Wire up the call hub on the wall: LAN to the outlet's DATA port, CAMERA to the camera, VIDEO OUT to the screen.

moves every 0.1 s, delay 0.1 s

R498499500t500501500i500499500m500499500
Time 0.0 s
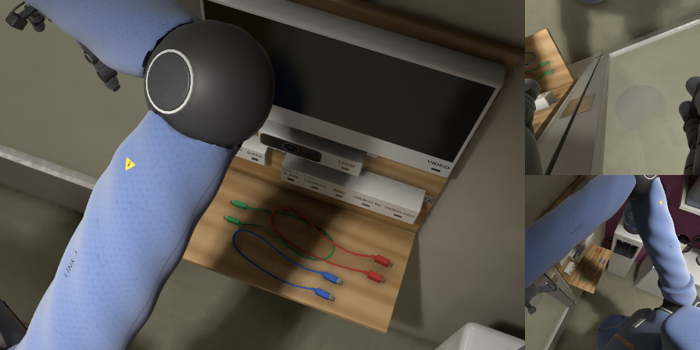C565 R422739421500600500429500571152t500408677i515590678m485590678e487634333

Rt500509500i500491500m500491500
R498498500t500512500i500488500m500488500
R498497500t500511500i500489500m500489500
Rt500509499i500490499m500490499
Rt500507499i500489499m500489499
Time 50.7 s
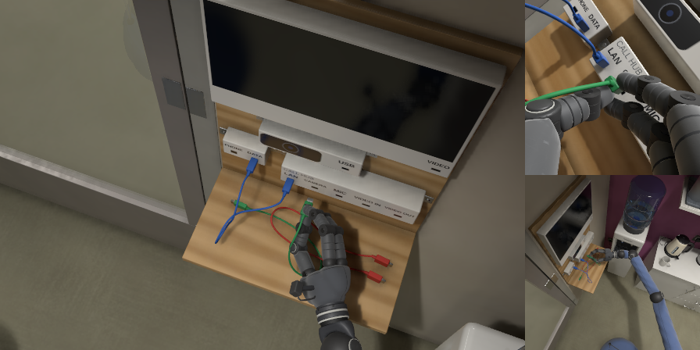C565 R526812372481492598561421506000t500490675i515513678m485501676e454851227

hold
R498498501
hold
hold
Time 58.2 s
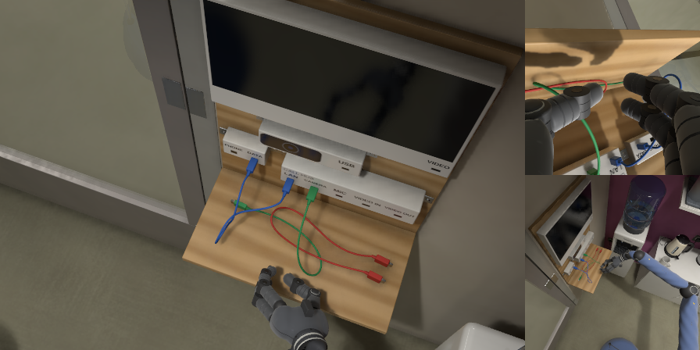C565 R508836349480556580406465501020t500478677i515521678m485521678e453793192

R472506541499511495500e503510505
R483507550500505497500e507503528
R490506556500497500500e510503548
R492503555500491502500e509501557
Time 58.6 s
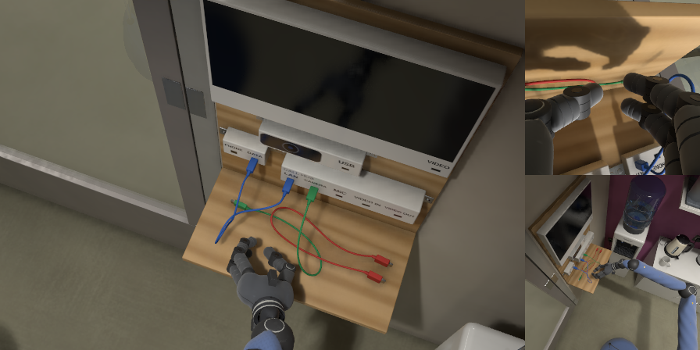C565 R500839370489557581405470509020t500478677i515521678m485521678e455794202

R487497550500484504500
R481490543501479506500
R481489531501482506500
R485491519501487504500
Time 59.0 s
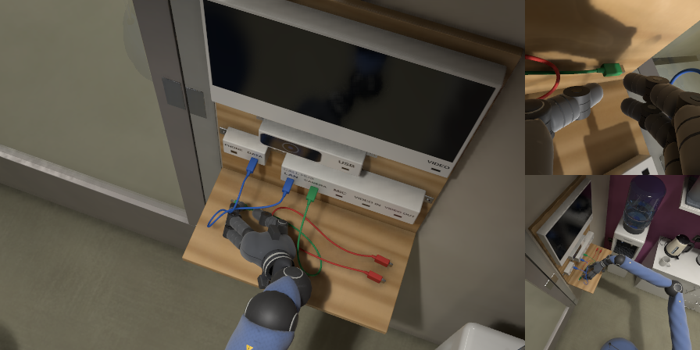C565 R493837387464555575409462484020t500478677i515521678m485521678e457791228

R491494508501493502500
hold
hold
R499499501
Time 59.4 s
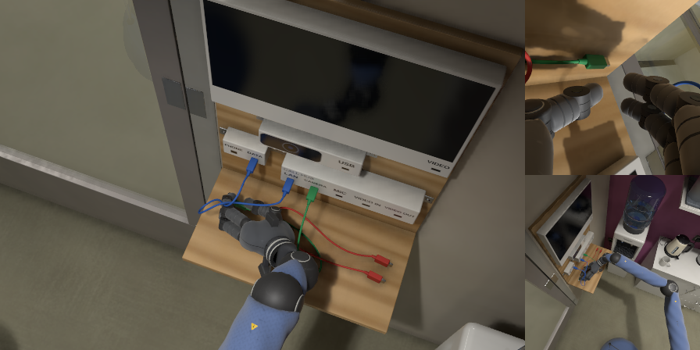C565 R491836389459554574411461478020t500478677i515521678m485521678e456790232

R498499502
R496503504
R493507507
R493510509500499500500
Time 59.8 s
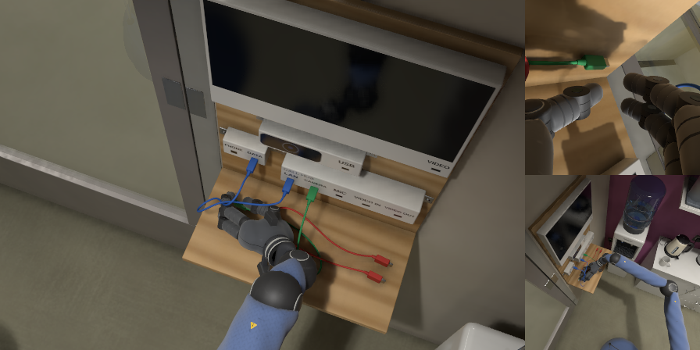C565 R490837390459554574411461478020t500478677i515521678m485521678e456790233

R496509510
R502507510
R507505507
R506507504
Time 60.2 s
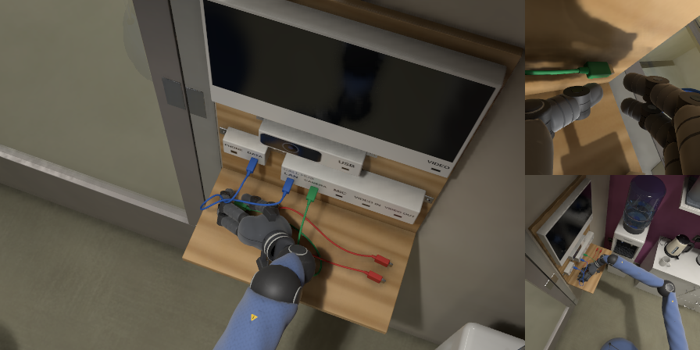C565 R491841394458554573411461477020t500478677i515521678m485521678e456793237

R502510503
R500510502
R501508502
hold
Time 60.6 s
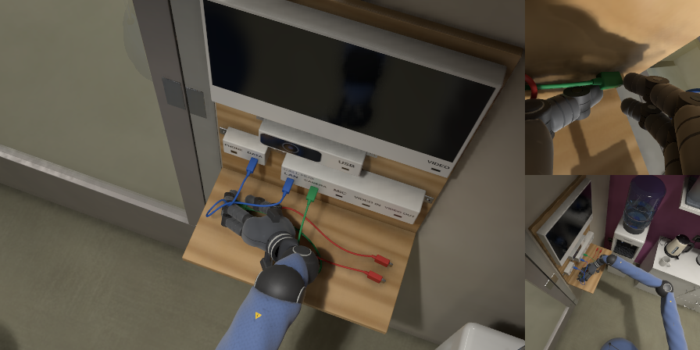C565 R492845395458553573411461477020t500479676i515521678m485521678e457795239

hold
hold
R499503501t500500501i500499500m500499500
R499504500t500504499i500496499m500496499
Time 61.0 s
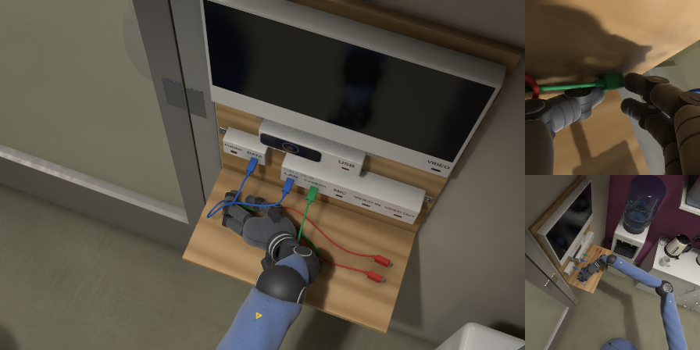C565 R492845395458553573411461477018t500480676i515521678m485521678e457795239

Rt500511496i500490497m500490497
Rt500518492i500484494m500484494
Rt500519491i500483493m500483493
Ri500484494m500488495
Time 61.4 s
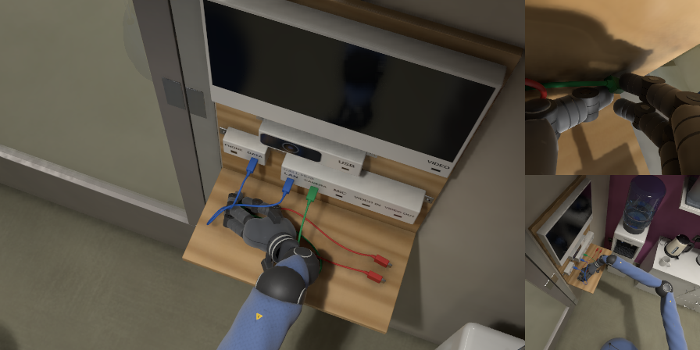C565 R492846395458553573411461477000t500493671i515516676m485507673e457796239

Rt500511495i500483494m500493498
hold
Rm500494498
Rt500512495i500482494m500493498
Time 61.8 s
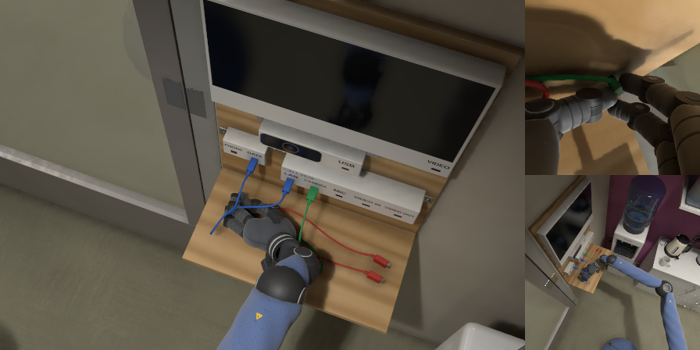C565 R492846395458553573411461477000t500494671i515516677m485505673e457796239

Ri500482493
hold
R499501501t500513494i500481493m500492497
hold
hold
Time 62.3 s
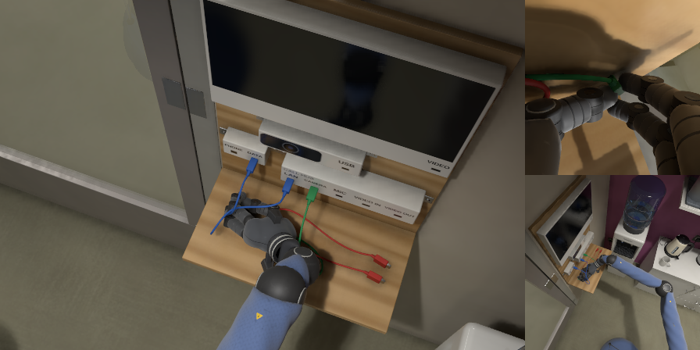C565 R492846395458553573411460477000t500494672i515515677m485505674e457795239

Rt500514493i500480492
hold
hold
hold
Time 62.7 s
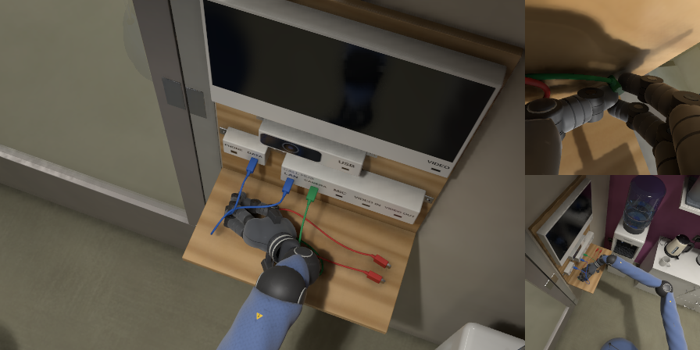C565 R492846395458553573411460477000t500495672i515515678m485505674e457795239

Rm500491496
hold
hold
hold
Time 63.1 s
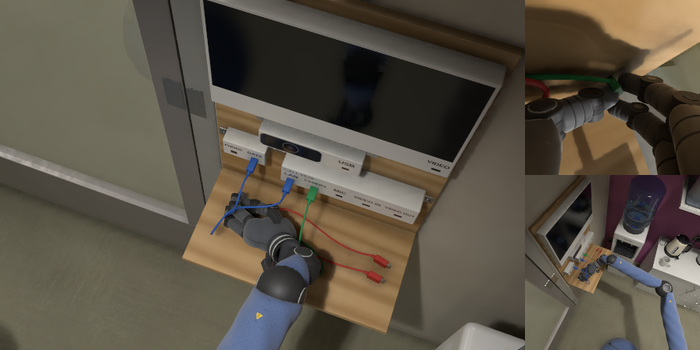C565 R492846395458553573411460477000t500495672i515515678m485505675e457795239

R499497501
R499493500
R501490496t500512494i500481492m500492496
R504489488t500507497i500485495m500496499
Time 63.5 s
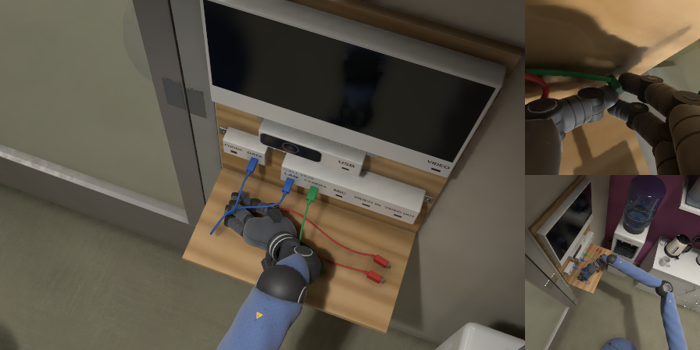C565 R493844394458554573411461478000t500495673i515515678m485505675e457794238

R510491475500502500500t500502499i500489496m500500501
R516495462500503500500t500503499
R523496448500504500500m500499500
R526495441500504500500
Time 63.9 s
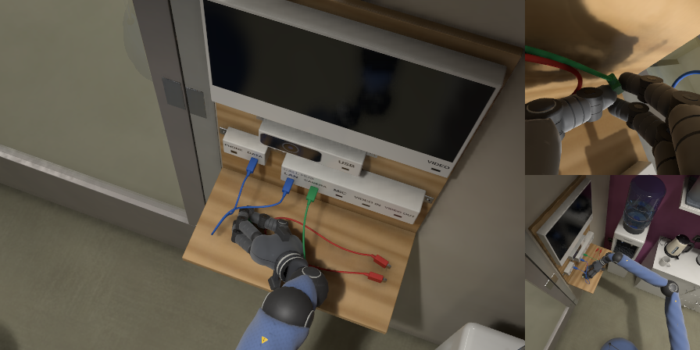C565 R499841378461554575410461481000t500493674i515515679m485506676e457793224

R527495438500504500500t500506498i500488496m500498499
R525495440499504501500t500508497i500486495m500496498
R521491446499505505500t500511495i500484494m500494497e495495464
R514486455498506510500t500513493i500482492m500493496e496499471
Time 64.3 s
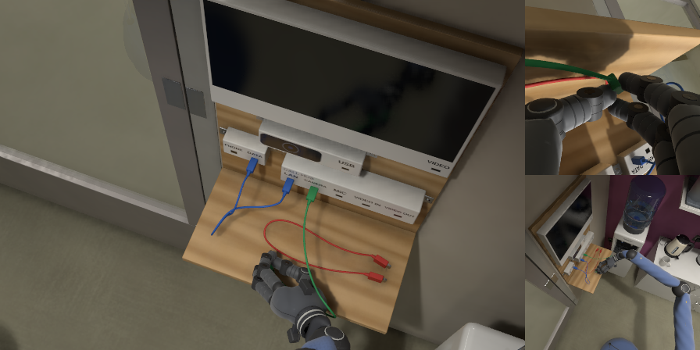C565 R511839352465553578410458488000t500493674i515515679m485505675e455792204

R503479471497507520500t500511494i500483493m500494497e499507486
R495472488497509529500t500507497i500486495m500497499
R495467502497509534500t500509496i500484493m500496498
R498464508497510537500t500512494i500482492m500494497
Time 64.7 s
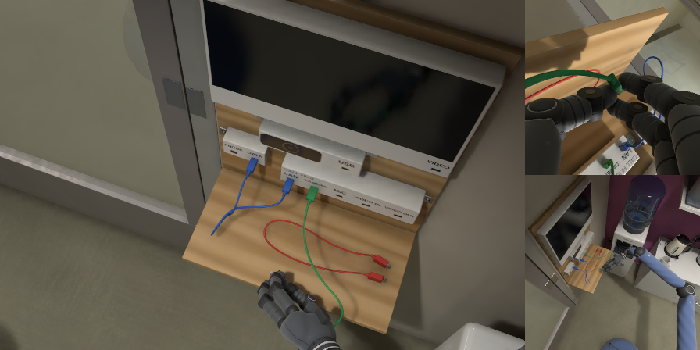C565 R511830344459543580426432499000t500493674i515515679m485505675e455795199

R503461515497510539500t500514493i500480492m500492496
R510460518497510538500t500516491i500478490m500490495
R516460524498511538500
R520460527498512538500t500516491
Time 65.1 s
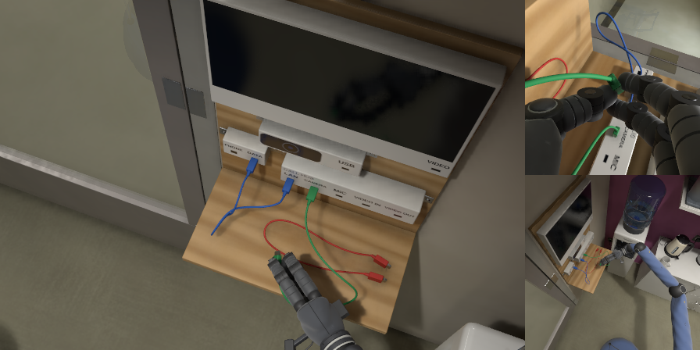C565 R514813350454522586475404511000t500494673i515515679m485504675e457806207

R525460529499512538500
R529459532499512538500
R533461534500513538500
R534462535500513536500
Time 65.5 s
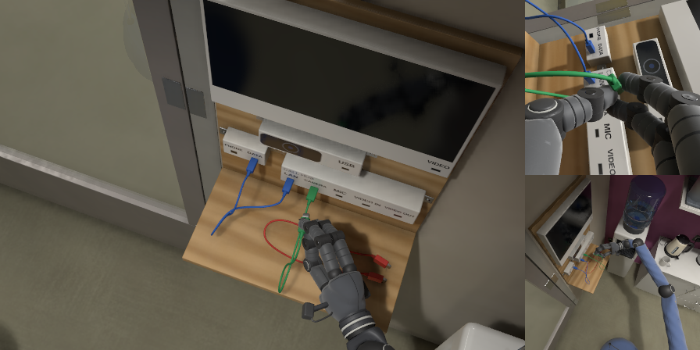C565 R527795362463501593532406514000t500494673i515515679m485504675e459815224

R527472527500510528500
R516481518501507518500
R507491509501505509500
hold
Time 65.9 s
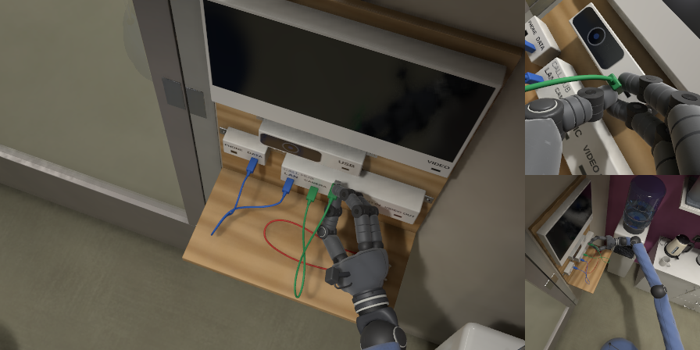C565 R537784371476490597564424508000t500494673i515515679m485504675e458817238

Rt500514493i500479491m500492496
Rt500508496i500484493m500496498
Rt500504499i500487495m500500501
hold
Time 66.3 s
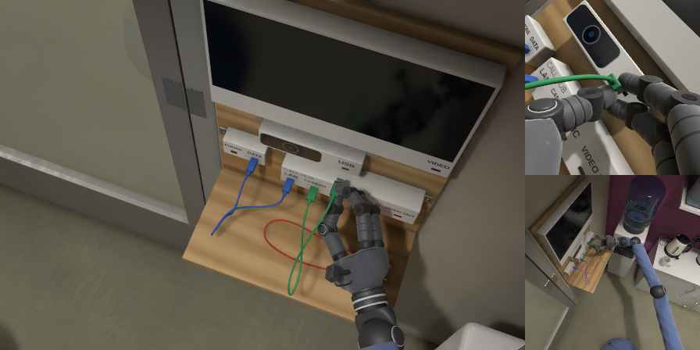C565 R538784371477490597565424507000t500494673i515515679m485504675e458820238

Rm500499500
Ri500488495
hold
hold
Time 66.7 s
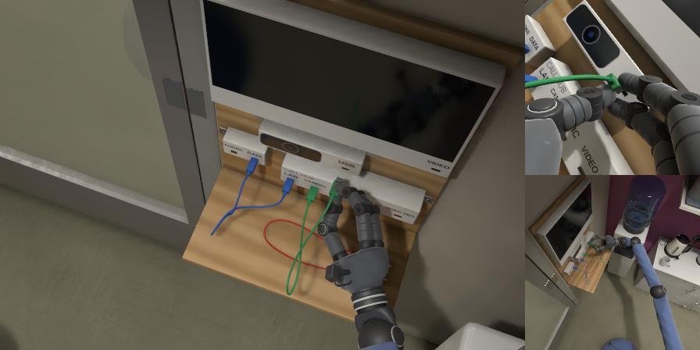C565 R538784371478490597565424507000t500492674i515515679m485505676e458820238

R500499504502500497500
R504500508505501493500
R505500510505502494500
R503499510503501497500
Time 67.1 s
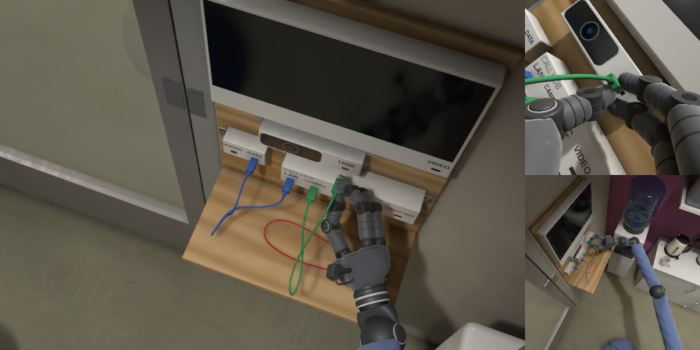C565 R539785373478487597560420503000t500492674i515515679m485505676e458820240

R501498508
R500499507
R499499506
R499499506
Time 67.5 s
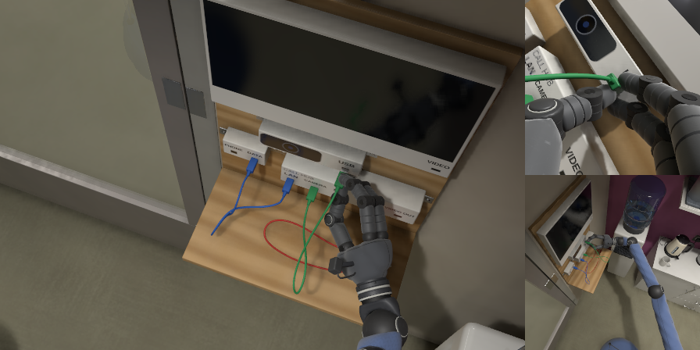C565 R540784376478485596559419501000t500492674i515515679m485505676e458818244

hold
R498499503t500508496i500487495m500497498
Rt500511495i500485494m500495497
Rt500513494i500483493m500494497
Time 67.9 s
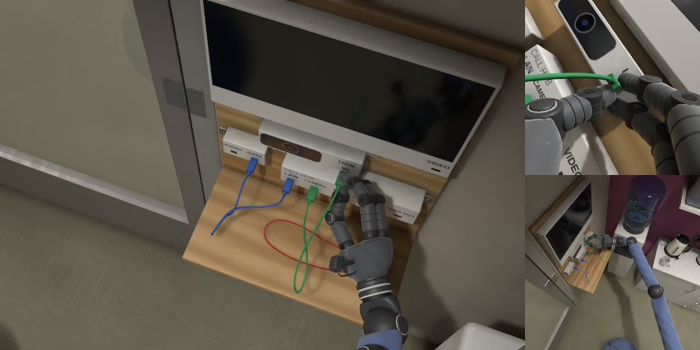C565 R541784377478485596559419501000t500493674i515515679m485504675e457817245

Rt500515492i500481492m500492496
Rt500517491i500478491m500490495
R499499504t500517491
R499499506i500478490
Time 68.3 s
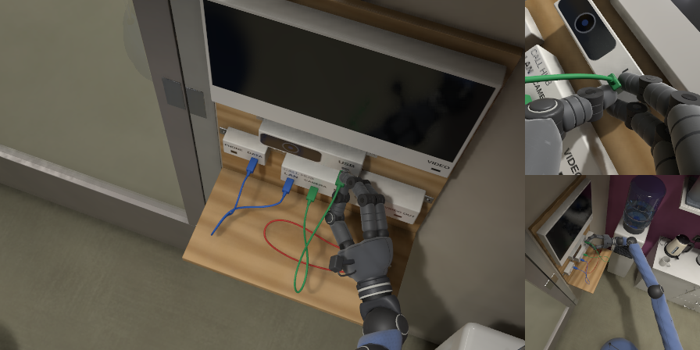C565 R541784377478485596559419501000t500494674i515514679m485503675e457817245

R500499508t500517491
R500499509
R500499510
R500499512
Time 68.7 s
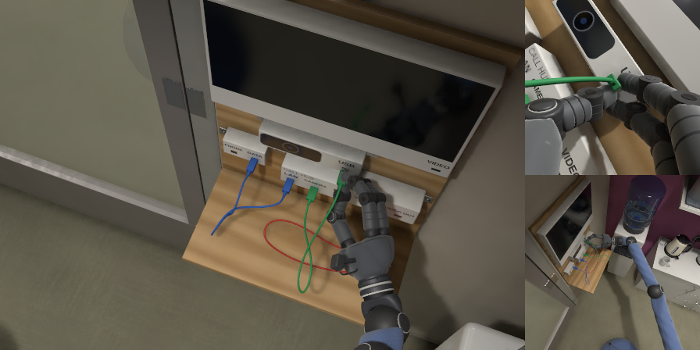C565 R541784378478485596559419501000t500493674i515514679m485502674e457815247

R500500512
R498500502
R497500501
hold
